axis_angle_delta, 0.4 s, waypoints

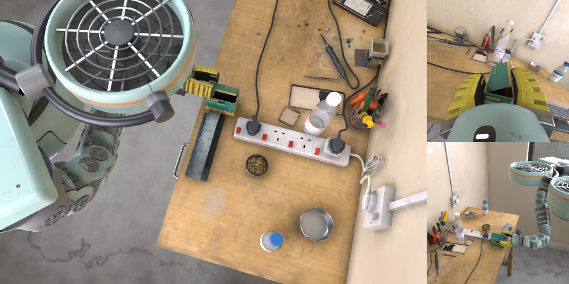R 96 452 858, 69 72 -5, 66 -59 47, 44. Camera 506 230 1747, -28 15 -95, 49 87 0

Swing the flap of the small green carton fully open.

position: -1.2 -0.7 0.0; rotation: -0.02 -0.04 1.00 8.1; gripper: 4.1
